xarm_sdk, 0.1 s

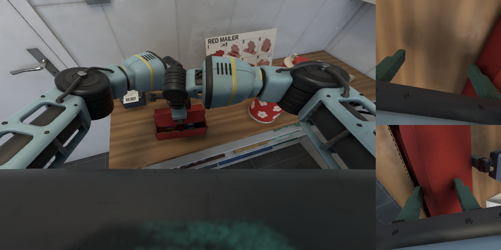R 477 39 132, 27 3 -96, 95 15 27, 54. L 648 71 49, 14 2 -99, -98 -14 -14, 110. Base. Head 0 57. Camera 154 0 556, 54 0 -84, 0 -100 0
right.set_servo_cartesian([477.3, 38.6, 132.1, 164.5, 0.7, 98.9])
right.set_gripper_position(416)
left.set_servo_cartesian([648.3, 71.2, 48.8, -171.8, 0.1, -81.7])
left.set_gripper_position(847)
base.move(0.0, 0.0, 0.0)
head.move(0.1, 57.4)

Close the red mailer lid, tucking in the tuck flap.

right.set_servo_cartesian([475.4, 37.5, 115.8, 160.0, 0.9, 98.9])
right.set_gripper_position(413)
left.set_servo_cartesian([648.2, 71.0, 48.3, -171.8, 0.1, -81.7])
left.set_gripper_position(849)
base.move(0.1, -0.1, 0.0)
